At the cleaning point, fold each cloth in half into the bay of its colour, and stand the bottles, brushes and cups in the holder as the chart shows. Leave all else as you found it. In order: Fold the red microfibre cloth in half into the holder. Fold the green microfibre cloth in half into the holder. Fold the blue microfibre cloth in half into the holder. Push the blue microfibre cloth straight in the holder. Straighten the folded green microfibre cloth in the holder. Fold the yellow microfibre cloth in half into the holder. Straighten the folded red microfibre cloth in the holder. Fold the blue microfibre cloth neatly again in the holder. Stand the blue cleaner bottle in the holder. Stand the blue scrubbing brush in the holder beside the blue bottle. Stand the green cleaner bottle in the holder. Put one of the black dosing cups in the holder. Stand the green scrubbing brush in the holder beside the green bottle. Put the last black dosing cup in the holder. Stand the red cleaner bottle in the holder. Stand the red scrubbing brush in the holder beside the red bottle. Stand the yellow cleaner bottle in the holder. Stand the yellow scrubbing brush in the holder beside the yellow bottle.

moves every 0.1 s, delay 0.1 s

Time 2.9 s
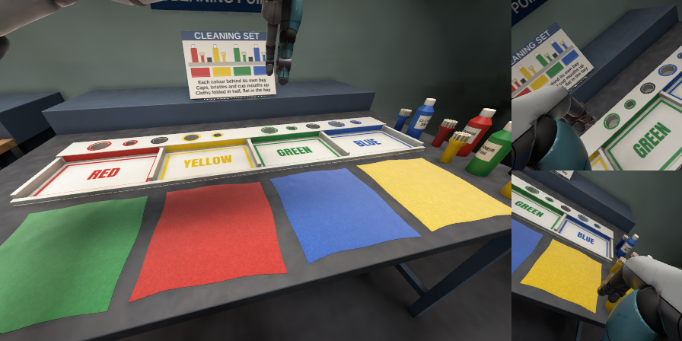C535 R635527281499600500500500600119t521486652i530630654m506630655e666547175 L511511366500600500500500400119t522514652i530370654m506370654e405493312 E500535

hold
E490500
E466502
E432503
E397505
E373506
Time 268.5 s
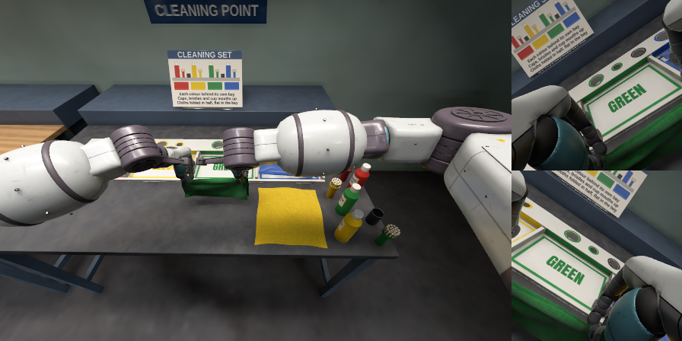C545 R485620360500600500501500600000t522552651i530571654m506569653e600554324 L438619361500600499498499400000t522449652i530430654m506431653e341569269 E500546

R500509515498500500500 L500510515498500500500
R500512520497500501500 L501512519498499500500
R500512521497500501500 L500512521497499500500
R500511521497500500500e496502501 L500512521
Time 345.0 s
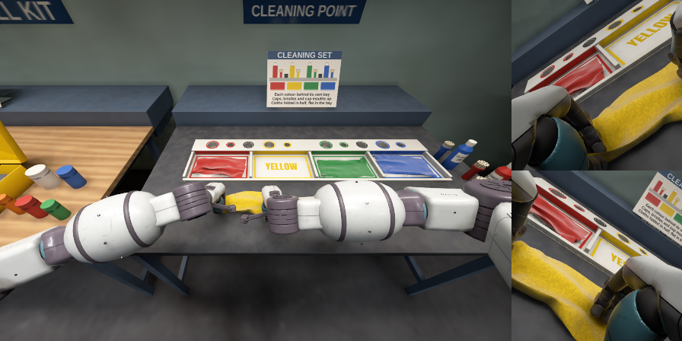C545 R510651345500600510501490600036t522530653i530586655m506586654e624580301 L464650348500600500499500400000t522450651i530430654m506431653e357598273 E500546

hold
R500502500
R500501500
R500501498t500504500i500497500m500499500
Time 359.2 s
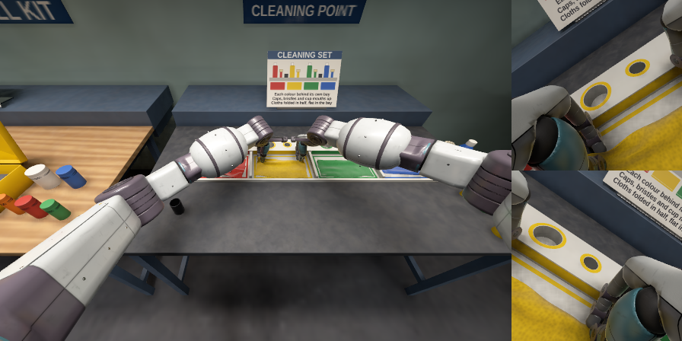C545 R554650419500600495501505600000t521555650i531566653m506569653e624567307 L506649419500600495499495400000t522450651i530430654m506431653e420596319 E500546

R500502504 L500501502502500500500
R500501502
hold
L500500500
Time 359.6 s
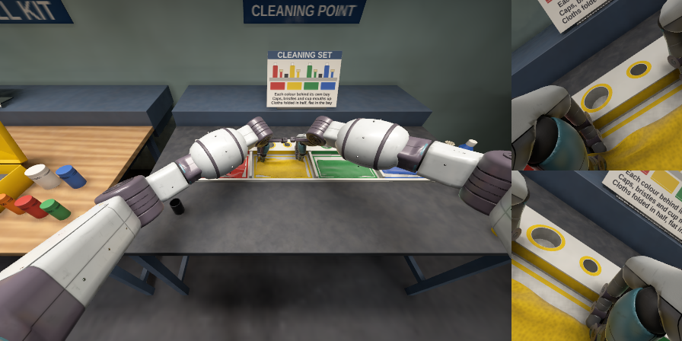C545 R553651420500600497501503600000t521555650i531566653m506569653e623567307 L507650420500600497499497400000t522450651i530430654m506431653e420597319 E500546

hold
Rt502509497i499492497 Lt501487495
Rt502502500i499497499m500499500 Lt500494498i500506498m500501500
R500500499t501492503i499504501m500504501 L500500499t500504501i500499500m500497501
Rt501487503i499508501m500505501 Lt499508502i500496501m500495501
Rt501486503i500507501m500506501 Lt499509502i500495501m500495501
Rt500492502m500503501
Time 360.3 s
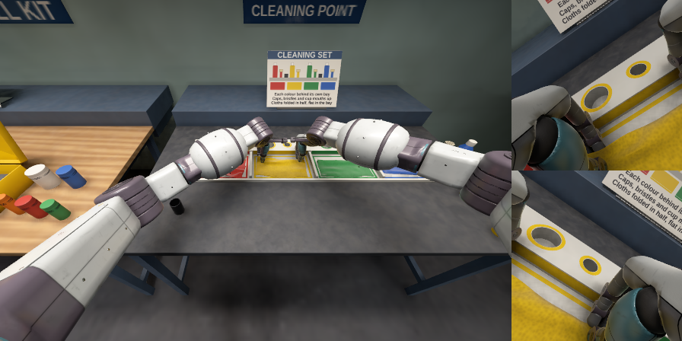C545 R553651420500600497501503600005t522547652i530571654m506572654e624567307 L507650420500600497499497400006t522454652i530428654m506427654e419597319 E500546

Rm500503501 Lm500499500
Lt500501500
Rt500499500i500502500m500505501 Lt500502500i500498500m500498500
R500500500t500498499i500503500m500506501 L500500500
R500499500t500499499i500502500 L500499499t500503500i500498500
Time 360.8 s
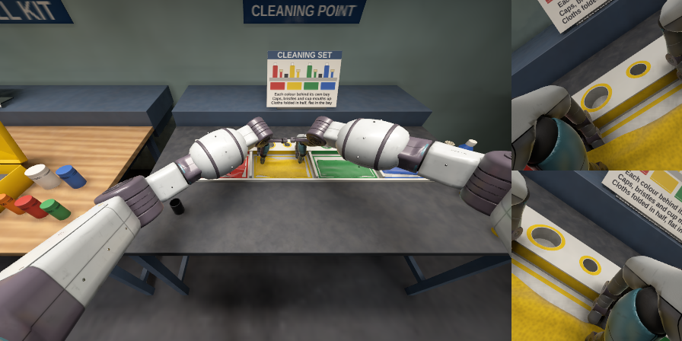C545 R553650420500600497501503600012t521541654i530574655m506573654e624567307 L507650420500600497499497400014t521459653i530425655m506425654e419597319 E500546

R500499500t500497500i500503500m500508501 L500498499i500498500m500498500
R500499500m500508501
hold
Rt500499500m500507502
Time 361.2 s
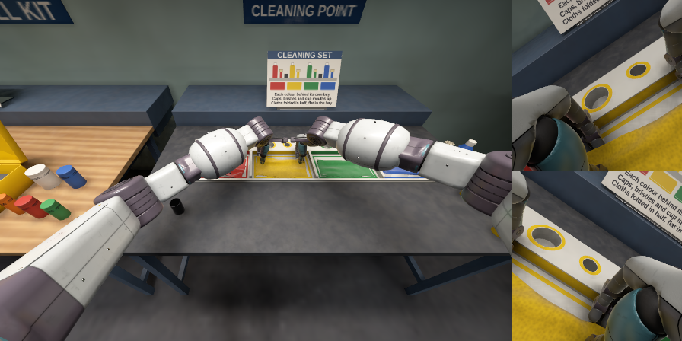C545 R553650419500600497501503600019t521538653i530578655m506577654e624567307 L507649420500600497499497400019t521462653i530422655m506422654e419597319 E500546

R500500501500500500500
hold
Rm500506502
L500500500
R500496503 L500496501
R500490504 L500490503501499500500e498493503
R500481505501499501500 L500482504
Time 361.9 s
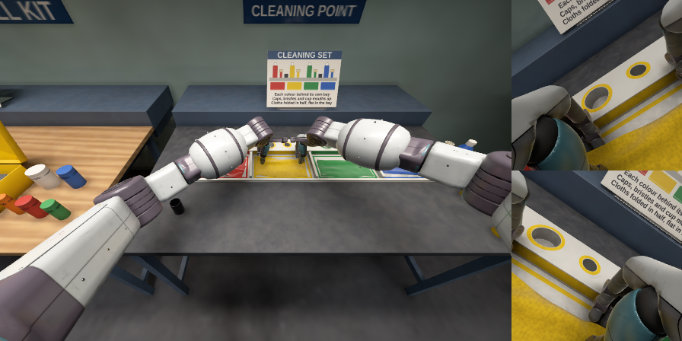C545 R553650419500600497501503600020t521538653i530578655m506579655e624567307 L507649420500600497499497400019t521462653i530422655m506422654e419597319 E500546

R500475503502499501500 L500476503502500500500
R500473498m500499500 L500474498
R500474492501500500500m500496499e509487496 L500474492502500500500
R500477486m500495499 L499477486
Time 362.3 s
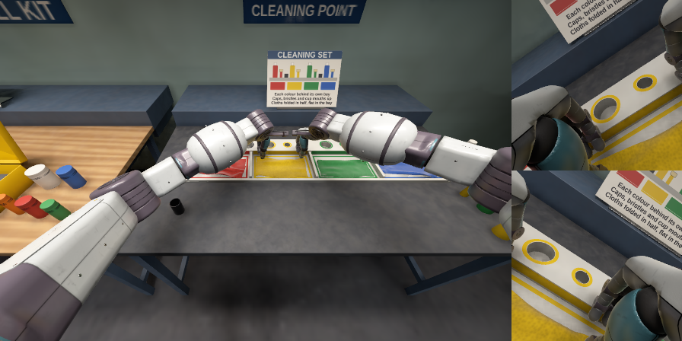C545 R553641420499600499501501600023t521538653i530578655m506583656e626564306 L507640420500600499499499400019t521462653i530422655m506422654e418593320 E500546

R500480481 L500480481
R501482478 L500482477
R500483476500500500500 L500483476e487496498
R501482475 L500483475
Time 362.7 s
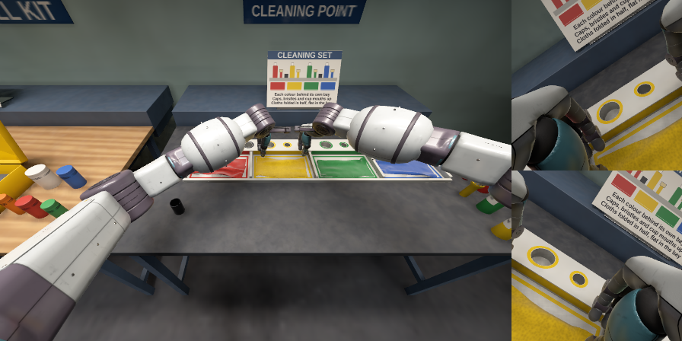C545 R553633414499600500501500600020t521538653i530578655m506579655e631560302 L507632414500600501500501400020t521462653i530422655m506422654e413593319 E500546

R499484475 L500483475
R500486479 L500486479
R500489484e508492494 L500489485
R501494491 L500495491
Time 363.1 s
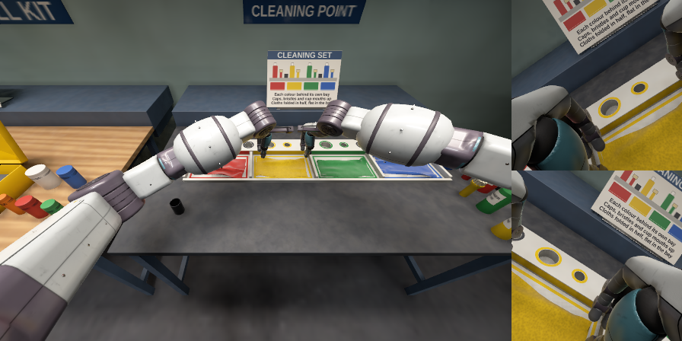C545 R553626404499600501501499600020t521538653i530578655m506578655e637558297 L506625404500600501500501400020t521462653i530422655m506422654e408592318 E500546

L500498497
hold
R500500501
hold
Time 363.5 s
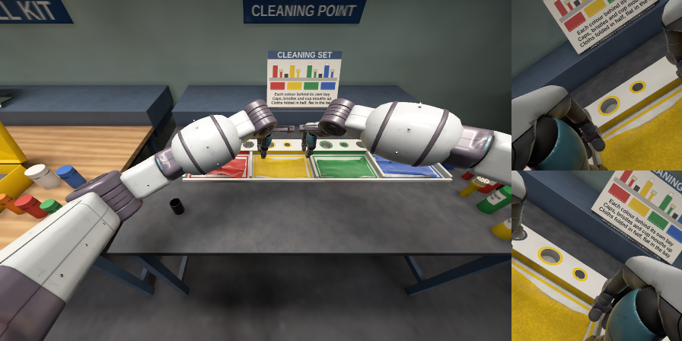C545 R553624401500600500501500600020t521538653i530578655m506578655e638556296 L506623401500600501500501400020t521462653i530422655m506422654e408591318 E500546

hold
hold
L500499500
hold
hold
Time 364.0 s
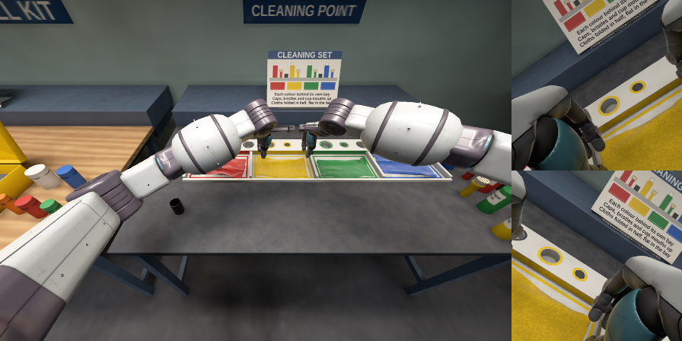C545 R553624402499600500501500600020t521538653i530578655m506578655e638556296 L507623402500600500500500400020t521462653i530422655m506422654e408591318 E500546

hold
R490500500t500499500m500501500 L491500499t500501500i500499500m500499500
R480501500i500501500 L480500499t500502500
R465501499 L466501500e472497490
R457501499500500499500t500499500i500502500m500501500 L457502500i500499500m500499500e466495487
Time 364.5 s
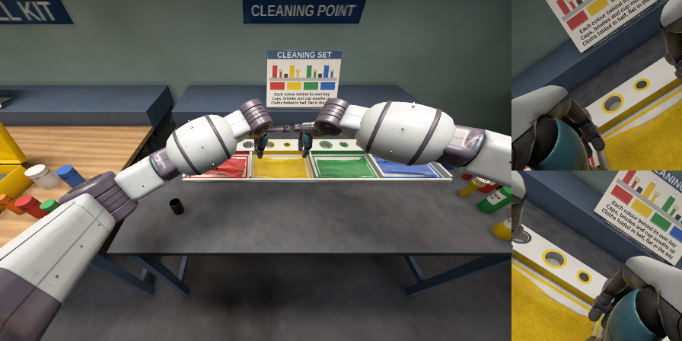C545 R548624402499600500501500600022t521537653i530579655m506579655e636557298 L501623401500600501500501400021t521463653i530421655m506421654e405591317 E500546

R452501499t500499500 L452502499i500499500m500499500
R452501499t500498500m500501500e471503524 L452501499t501501500i500498500m500498500
R453501498m500501500e470503523 L453502499499500500500
R453500498i500501500m500501500e469503523 L453501500t500502500
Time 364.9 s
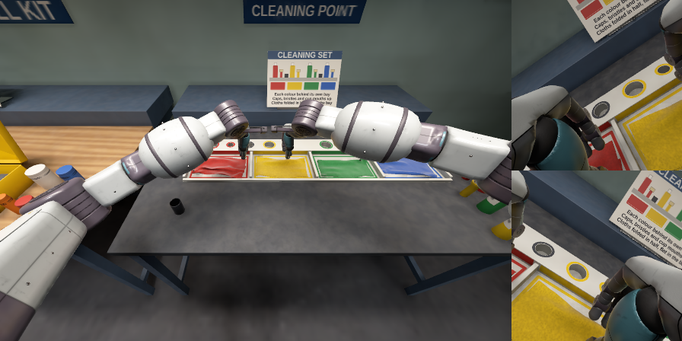C545 R530625401500600500501500600024t521536653i530580655m506580655e627559307 L483624401500600500499500400024t521464653i530420655m506420654e391590311 E500546

R453502498m500501500e468505522 L452501499i500499500m500499500
R452502499t500499500i500501500m500501500e467505521 L452502499t500502500i500499500m500499500
R452500499i500501500m500502500e465504520 L452500500t500501500i500499500m500499500
R452501499e464505519 L453502499t500501500i500498500m500498500
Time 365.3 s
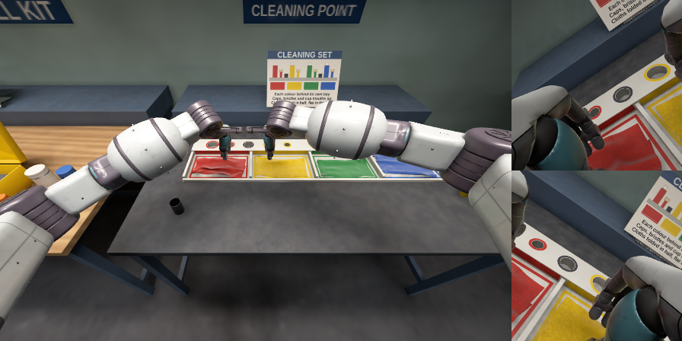C545 R511625401500600500501500600026t521535653i530581655m506581655e614560316 L464624401500600500499500400027t521466653i530419655m506418655e377588303 E500546

R454505498t501499500i500501500e463506518 L453504498t500501500m500499500
R454507498t501499500i500501500e463507516 L454507498m500499500
R455510497t500498500i500501500m500501500e463508514 L454510498t500501500m500499500
R457513497i500501500e463510512 L457513497t500502500i500499500
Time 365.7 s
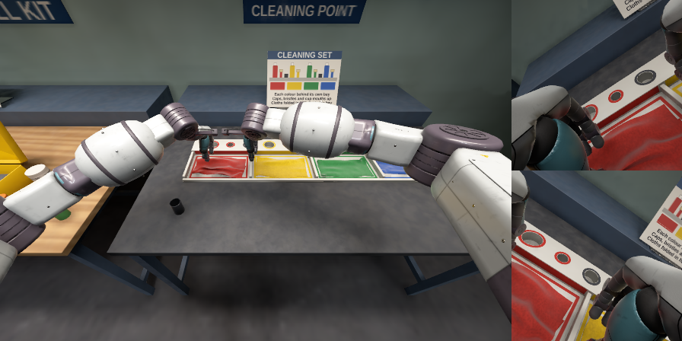C545 R492627400500600500501500600029t521534653i530582655m506583655e599562323 L445626401500600500499500400029t521467653i530417655m506417655e365585294 E500546

R464513497i500502500m500501500e469509509 L464513498m500499500
R474510498t500499500e477507506 L474510498
R487505499 L487506499
R496502500
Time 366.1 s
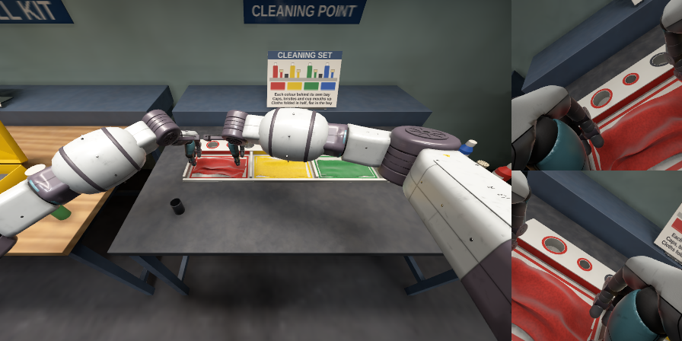C545 R479632399500600500501500600031t521532653i530584655m506584655e587566327 L432631400500600500499500400032t521468653i530416655m506416655e358584286 E500546

R501500500 L501500500
hold
hold
hold
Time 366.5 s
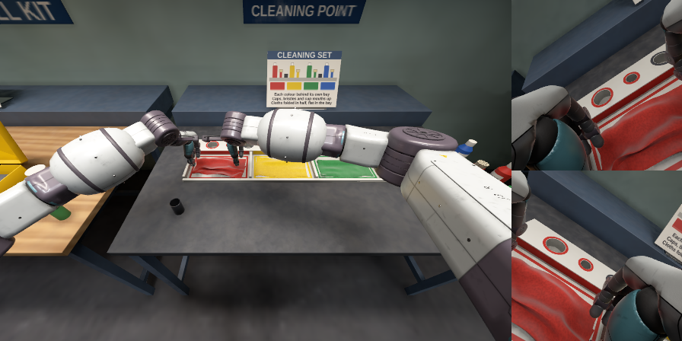C545 R478632399500600500501500600032t521532653i530585655m506584655e585566327 L432631400500600500500500400032t521468653i530416655m506416655e357584285 E500546

hold
hold
L500501500
hold
hold
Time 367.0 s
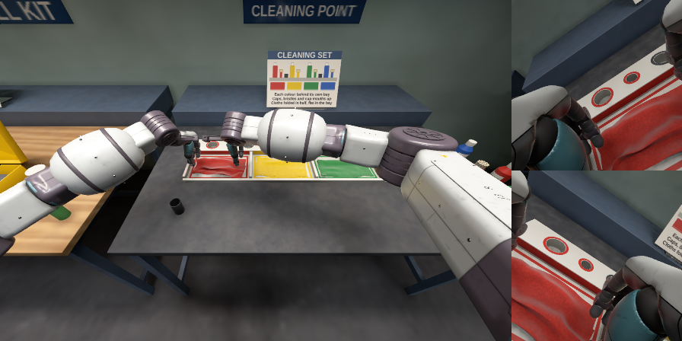C545 R478632399500600500501500600032t521532653i530585655m506584655e585566327 L432631400500600500500500400032t521468653i530416655m506416655e357584285 E500546

hold
R500504500t500501500i500498500m500499500 L500503500t500499500
R499508500501500500500t500502500m500498500 L500507501501501500500t500498500i500502500m500501500
R499514499502500500500t500503500 L500513501t501496500
R499516499502500500500t501507499i500497499m500497499 L500517501502500500500t500499500i500501500m500502500
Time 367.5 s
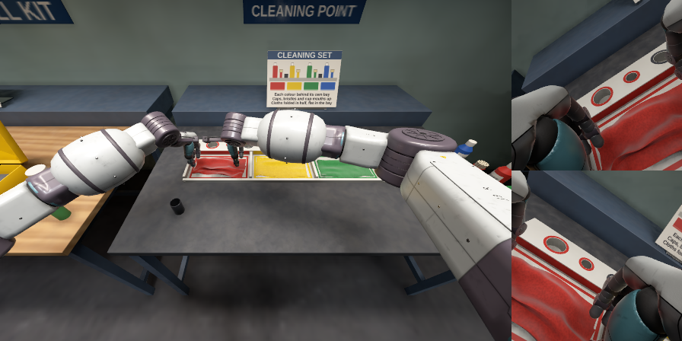C545 R478634399500600500501500600030t521533653i530583655m506583655e585567327 L432632400500600500499500400031t521468653i530416655m506416655e357584285 E500546

R499518500502500500500t500501500i500499500m500499500 L500519501502500500500t500498500i500501500
R499518500502500500500t500504499i500496499m500497499e498508499 L501519501502500500500t500501500
R499519499502500500500t500498500i500501500m499500500e498508498 L501519501502500500500t500500501
R500519499502500500500i500499500m500501500e498508498 L500519501t500501500
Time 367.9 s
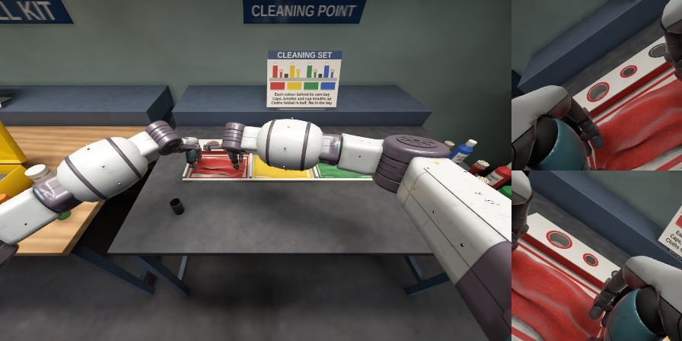C545 R478640399500600503501497600024t522537653i530581654m506581655e585571326 L432639400500600502499502400027t521466653i530418655m506418655e358587284 E500546

R500519500i500501501m500501500e498509497 L500518501t500499500
R500519500e498510498 L500519500t500500499
R500516500e498508498 L500515500
R500511500 L499510501
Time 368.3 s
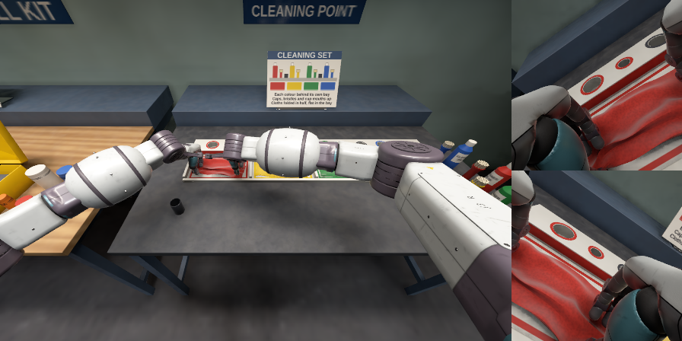C545 R478648399500600505501495600025t522535653i530581655m506581654e584575326 L432647401500600503499503400027t521466653i530418655m506418655e359590283 E500546

R500505500 L499505501501500500500
hold
hold
hold
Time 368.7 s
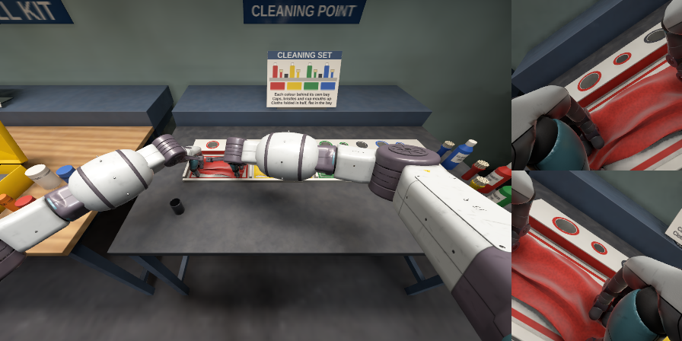C545 R478651399500600505500495600025t522535653i530581655m506581654e584576325 L432650401500600504499504400028t521466653i530418655m506418655e359592282 E500546

Rt499500501 L500500500
R500501500 L500501500
R499503500500501500500 L501503500
R499504500
Rt500499500
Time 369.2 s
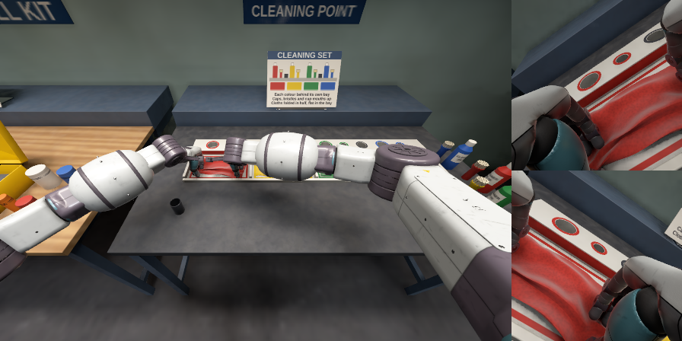C545 R478651399500600505501495600024t521536653i530581655m506581654e583576325 L432650401500600504499504400028t521466653i530418655m506418655e359592282 E500546

L500502500t501500501
Rt501498500
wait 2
Rt501498501
Rt501500501i500498500m500499500 L500503501t501499500i500502500m500502500
Rt501502500i500497499 L500503501499500500500t501497500m500501500
R500504501499500500500t501508498i500493498m500497499 Lt501493498i500504499m500502499
Rt502514496i499490497m500495498 Lt502486496i500508497m500504498
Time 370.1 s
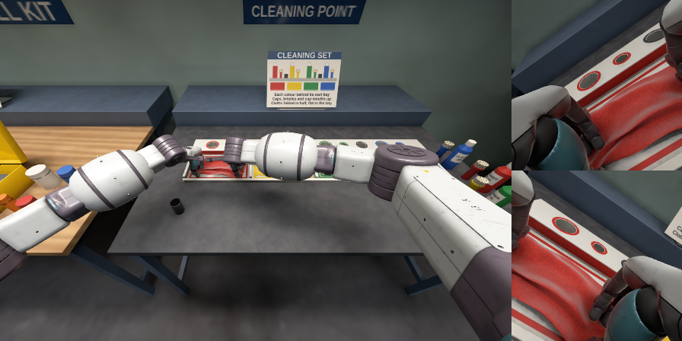C545 R478651399500600504501496600023t521537653i530579655m506580654e583577326 L432650401500600504499504400025t521465653i530420655m506419655e359592283 E500546

Rt502515496i499490498m500495499 Lt502479494i499513496m500507498
Rm500496499
hold
Rt500501500i500499500m500499500 Lt500495499m500503500
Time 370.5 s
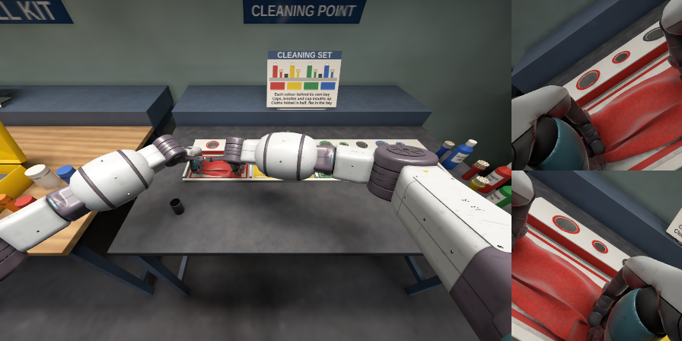C545 R478652399500600503501497600003t522550650i529570652m506575653e583577325 L432651401500600503499503400002t523449649i529429652m506425653e360592282 E500546

Rm500499501 Lt500494498i500505499
Rt500499501 Li500504499
Rt500505499i500496499m500497500 Lt501492498i500507499m500504499
Rt501506499i500495499
Rt501511497i500493498m500495499 Lt501491497i500508498m500505499
Rt501512496i500492497m500495499 Lt501489496i500509497m500505499
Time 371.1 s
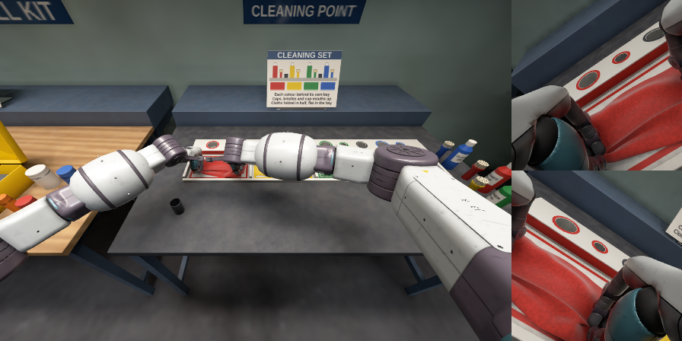C545 R478652399500600504501496600000t522550651i529569653m506573653e583577325 L432651401500600503499503400000t523449650i529430653m506427653e360592282 E500546

Rt501512496i500491497 Lt501488496
Rt501512495i500490497m500496499
Li500509497m501505498
Rt501513495 Lt501487495
Ri500490496m501497499 Li500510496
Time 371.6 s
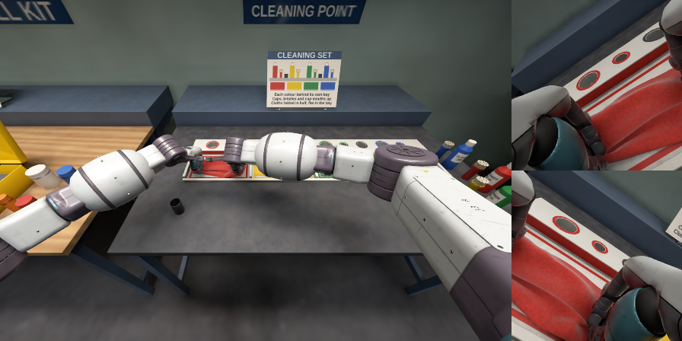C545 R478652399500600504501496600000t522552650i530568653m505569653e583577325 L432650401500600503499503400000t523449651i529430653m506428653e360592283 E500546

Lm500506498
hold
Rm500497499
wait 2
R501500500 L500500501
R501497501 L500497501
R501493502499500500500 L500493501499500500500
R500490502 L500489502
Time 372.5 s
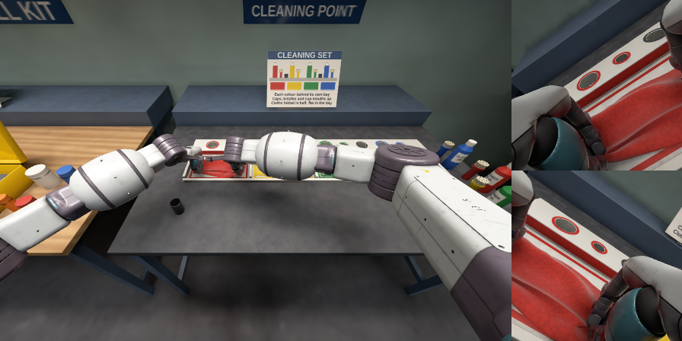C545 R478651399500600504501496600000t522555650i530565652m506568653e583576325 L432650401500600503499503400000t523449651i529430653m506429654e360592283 E500546

R500488502i499492497m500497499 L500488502
R500488501499500500500 L500488502
R500490501 L500491501499500500500
R500493501t502511496 L500493501
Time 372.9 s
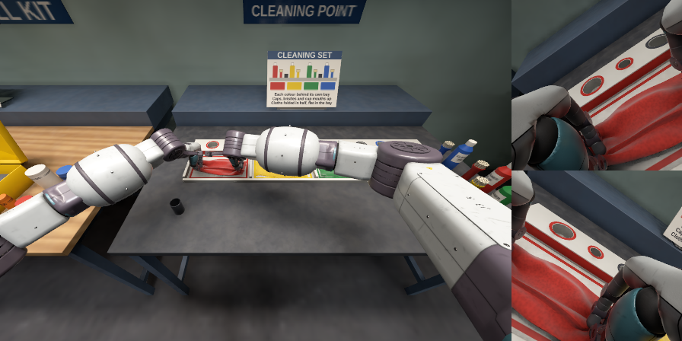C545 R478647400500600503501497600000t521555650i530567653m506567652e583575326 L432646402500600502499502400000t523449651i529430653m506429653e359590284 E500546

R500497501
hold
Ri500490496 L500500500
hold
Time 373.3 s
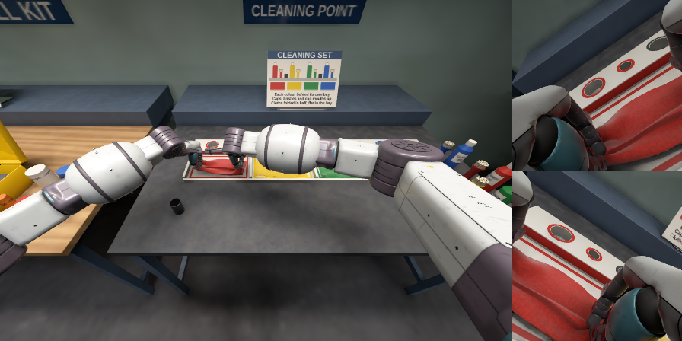C545 R478645400500600502501498600000t521555650i530567653m506567653e584574326 L432644402500600502499502400000t523449651i529430653m506429653e359590284 E500546

hold
R500494501e501493502 L500494501e498495502
R500487502 L500487502e498492504
R501477504499499500500 L499477504
R501472504 L499472504499500500500
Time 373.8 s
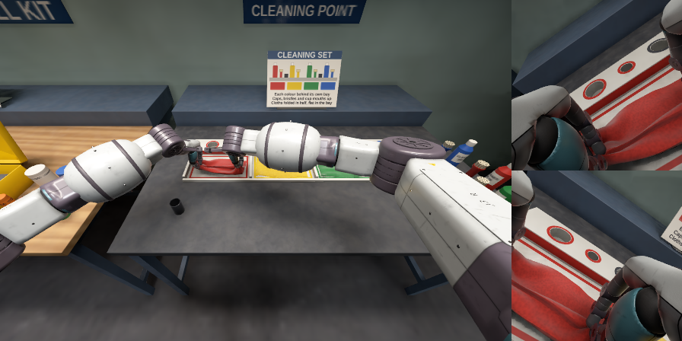C545 R478642401500600502501498600000t521555650i531566653m506567653e584571326 L432641402500600502499502400000t523449651i529430653m506429653e359588285 E500546

R501469505 L500468504
R501469504499500500500e502483504 L501468504
R502469502e503482504 L501469501499500500500
R503469499499500500500e505482503 L502469499
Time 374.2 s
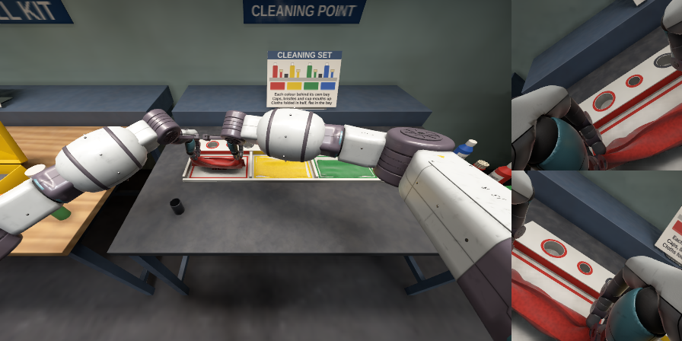C545 R478631402500600501500499600000t521555650i531566653m506567653e585566328 L432629404500600501499501400000t523449651i529430653m506429653e359584287 E500546

R504470495e507484501 L503470495
R505471492e509486500 L504472492
R506475488e512488498 L505475487
R507481483 L507481483
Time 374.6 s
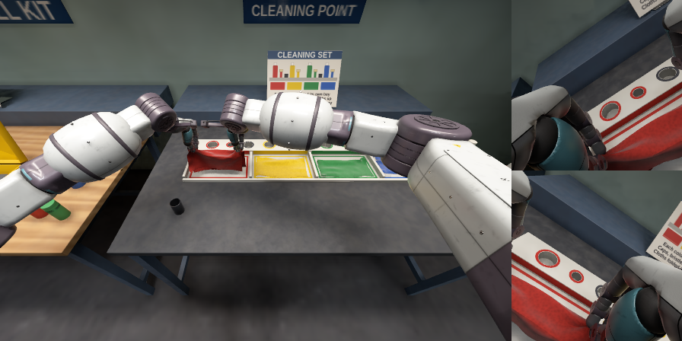C545 R480618401500600500500500600000t521555650i531566653m506567653e587559328 L433617402500600501499501400000t523449651i529430653m506429653e358579289 E500546

R508487479 L509486479
R509492475 L509492475
R510498472 L509497472e491497490
R511500471 L509500471e491497490
